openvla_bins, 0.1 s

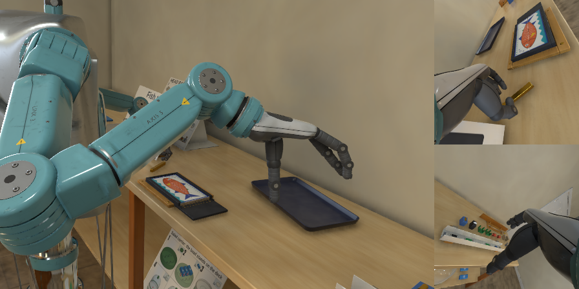R 146 61 647, 35 92 19, 93 -36 -1, 96, tips 15 -12 123, 21 106 124, 4 106 125. L -228 63 1580, -7 95 30, -93 -17 33, 13, tips 17 -27 106, 17 -66 107, 7 -44 74. Base. Camera 572, 7 -95 -29

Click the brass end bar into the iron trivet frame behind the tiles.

128 128 128 128 128 128 255 128 128 128 128 128 128 128 128 128 127 134 129 128 129 128 33 128 128 128 128 128 128 128 128 128 128 128 128
